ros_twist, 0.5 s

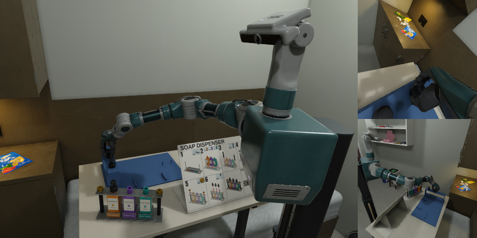R 673 -413 148, 0 0 -100, 87 -49 0, 22, tips 16 27 124, 24 63 125, 6 65 125, -10 41 58, -21 40 53. Base. Camera 292 579 741, 3 -93 -36, -100 -5 5

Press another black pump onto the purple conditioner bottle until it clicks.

twist: {linear: {x: 0.001, y: 0.002, z: 0.186}, angular: {x: 0.00, y: 0.00, z: 0.00}}
gripper: {position: 0.008}
thumb: {thumb_x: -0.001, thumb_y: -0.001, thumb_z: 0.000}
index: {index_x: 0.001, index_y: 0.002, index_z: 0.000}
middle: {middle_x: 0.000, middle_y: 0.000, middle_z: 0.000}
ring: {ring_x: 0.000, ring_y: 0.002, ring_z: -0.003}
little: {little_x: -0.001, little_y: 0.002, little_z: -0.002}
cmd_vel: {linear: {x: 0.000, y: 0.000}, angular: {z: 0.000}}
